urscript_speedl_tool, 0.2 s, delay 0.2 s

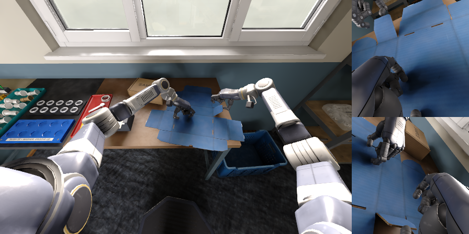R 242 516 516, -21 97 12, -85 -25 46, 33, tips 15 14 108, 16 80 111, 6 44 74, -10 40 67, -21 39 60. L 46 572 470, 3 98 -20, -99 0 -16, 34, tips 15 -13 109, 15 -80 110, 6 -44 74, -10 -40 66, -21 -39 60. Base. Head 10 50. Camera 575, 0 77 64, 100 0 0

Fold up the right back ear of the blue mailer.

speedl(in_tool([0.025, 0.084, 0.042, -0.20, 0.01, 0.00]), a=5) # right
rq_move(172) # right
set_thumb([0.005, 0.000, 0.001]) # right
set_index([0.000, 0.000, 0.000]) # right
set_middle([0.000, 0.000, 0.000]) # right
set_ring([0.000, 0.000, 0.000]) # right
set_little([0.000, 0.000, 0.000]) # right
speedl(in_tool([0.000, 0.002, 0.000, 0.00, 0.00, 0.00]), a=5) # left
rq_move(168) # left
set_thumb([0.002, -0.003, 0.005]) # left
set_index([0.000, 0.000, 0.000]) # left
set_middle([0.000, 0.000, 0.000]) # left
set_ring([0.000, 0.000, 0.000]) # left
set_little([0.000, 0.000, 0.000]) # left
set_base([0.000, 0.000, 0.00])
set_head([0.00, 0.00])
